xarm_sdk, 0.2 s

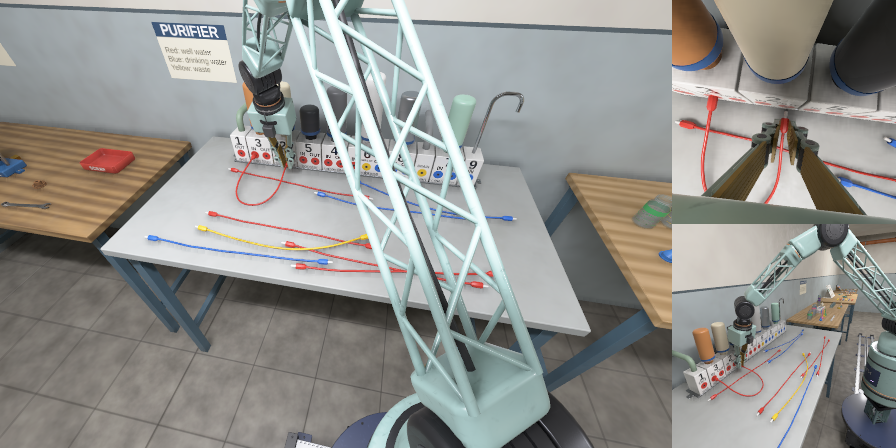R 965 -30 63, 21 -15 -97, -57 -82 0, 15. Base. Head -24 45. Camera 54 177 651, 65 -29 -70, -41 -91 0
arm.set_servo_cartesian([965.1, -30.0, 63.3, 179.7, -15.1, -34.9])
arm.set_gripper_position(71)
base.move(0.0, 0.0, 0.0)
head.move(-23.9, 44.8)

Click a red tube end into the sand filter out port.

arm.set_servo_cartesian([970.2, -33.4, 63.7, 179.7, -15.0, -34.9])
arm.set_gripper_position(0)
